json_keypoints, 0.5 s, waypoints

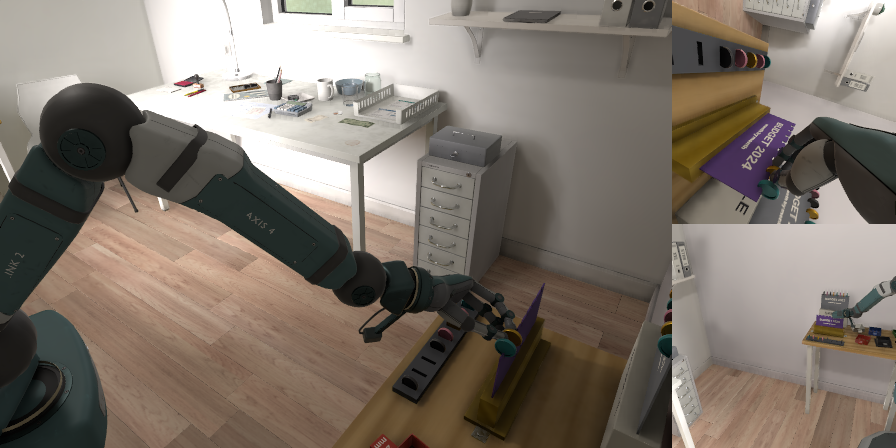R 661 -346 156, 33 -82 -47, 93 38 -1, 3, tips 14 37 124, 21 56 125, 4 55 125. Base. Camera 193 -616 659, 48 70 -52, 80 -59 -5
{"arm": {"points": [622.0, -247.3, 212.6, 650.4, -350.0, 156.2, 671.9, -341.3, 155.9], "thumb": [13.6, 37.4, 123.9], "index": [21.2, 55.7, 125.2], "middle": [3.8, 55.4, 125.3]}, "base": [0.0, 0.0, 0.000]}

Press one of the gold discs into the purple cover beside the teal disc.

{"arm": {"points": [621.2, -239.1, 220.1, 646.2, -339.8, 158.1, 672.6, -329.1, 157.9], "thumb": [13.9, 33.7, 123.7], "index": [21.3, 58.9, 124.9], "middle": [3.8, 58.9, 125.2]}}
